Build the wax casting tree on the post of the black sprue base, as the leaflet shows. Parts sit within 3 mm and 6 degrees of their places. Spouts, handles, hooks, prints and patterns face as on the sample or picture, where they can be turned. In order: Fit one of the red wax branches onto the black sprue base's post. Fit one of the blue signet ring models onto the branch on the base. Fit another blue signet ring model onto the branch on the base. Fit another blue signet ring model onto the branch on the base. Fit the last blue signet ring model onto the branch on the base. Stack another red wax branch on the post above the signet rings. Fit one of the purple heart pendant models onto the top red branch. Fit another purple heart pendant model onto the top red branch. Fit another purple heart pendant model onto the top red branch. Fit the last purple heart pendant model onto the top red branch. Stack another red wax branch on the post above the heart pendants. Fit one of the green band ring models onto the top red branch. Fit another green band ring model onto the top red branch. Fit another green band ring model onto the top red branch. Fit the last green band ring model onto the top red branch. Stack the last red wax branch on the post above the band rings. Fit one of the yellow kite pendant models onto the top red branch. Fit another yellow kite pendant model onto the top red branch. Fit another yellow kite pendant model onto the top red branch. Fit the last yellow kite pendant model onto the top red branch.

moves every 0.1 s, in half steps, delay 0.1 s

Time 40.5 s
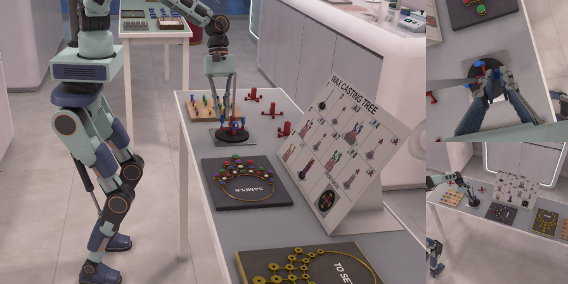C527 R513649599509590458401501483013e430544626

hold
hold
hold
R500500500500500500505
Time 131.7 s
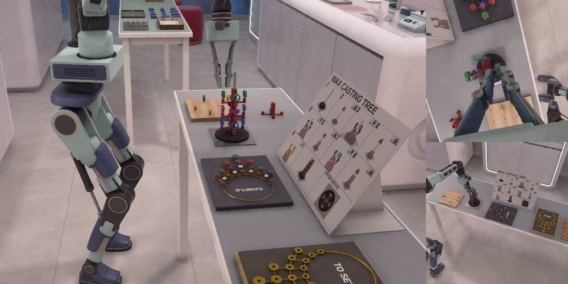C527 R512623604506596472401501484015e422541624

R479534598e497482514
R479540601501500502505e504482517
R478544599e512488514
R478546599e517492515
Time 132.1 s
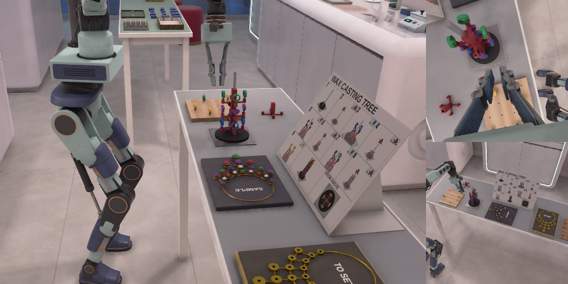C527 R508630623505596472401501484020e422538627

R479544598e523496516
R479546601e529498519
R479546601e537500519
R481544600e541502521
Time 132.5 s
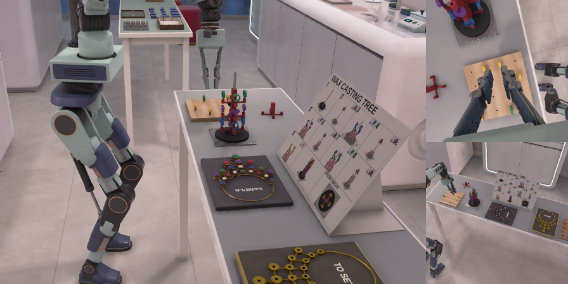C527 R503641647505596472401501484020e429536632

R479542601e546504525
R478540599e550508527
R481540593e551512529
R484540576e547516526
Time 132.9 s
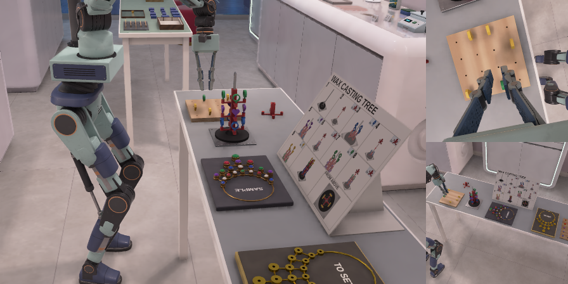C527 R499649667505596472401501484020e437537636

R491542540e535520513
R499542506e522524497
R501536490
R502522492
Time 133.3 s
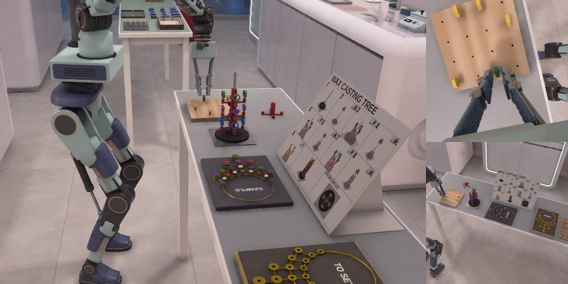C527 R498659673505596473401500484020e445542639

R499510496
R502504499
hold
hold
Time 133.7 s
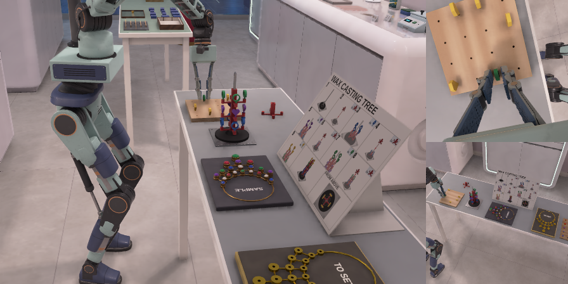C527 R498660673505596473401501484020e446543639

R500498500500500500488
hold
hold
hold
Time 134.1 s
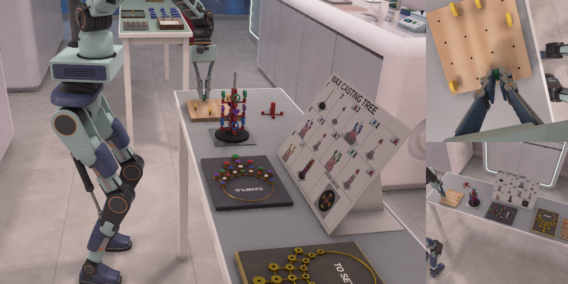C527 R498660673505596473401501484007e446543639

R500496500500500500497
R500476500
R502454496500496500500
R507450481500484500500e463478489
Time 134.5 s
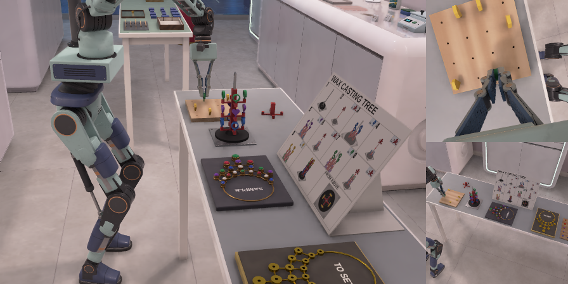C527 R498655672505596473401501483007e443539639

R511458463500470500500e454486475
R515468451500462500500e453492469
R517474447500462500500e454496471
R519478446498462501500e455502470
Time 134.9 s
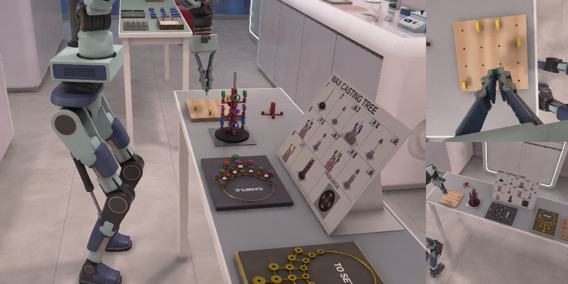C527 R501648665511596475408501462007e435537635

R520478443498462501500
R521478445500462500500
R519478446500462500500
R519478446500462500500
